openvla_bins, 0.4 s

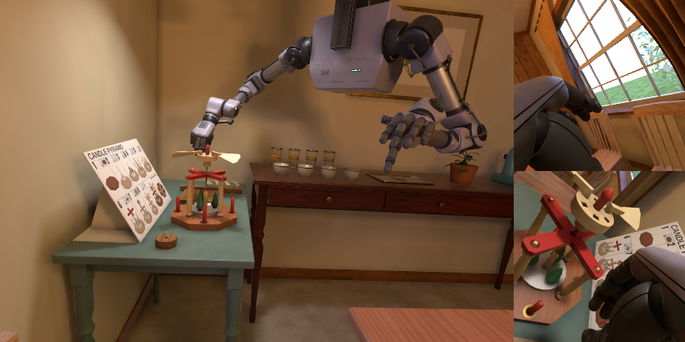R -225 -69 1173, -18 95 26, -26 21 -94, 20, tips 15 30 124, 22 64 125, 5 64 125, -11 40 66, -27 38 59. L 276 -33 587, -52 82 -24, 35 46 82, 96, tips 15 12 123, 26 -105 124, 5 -106 125, -16 -106 122, -40 -102 103. Base. Camera 406, 7 -98 -20

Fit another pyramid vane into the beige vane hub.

124 149 171 119 183 133 52 128 128 128 128 128 128 128 128 128 128 128 128 128 128 128 128 128 128 128 128 128 255 128 128 128 128 128 128 128 128 128 128 128 128 128 128 128 128 128 128
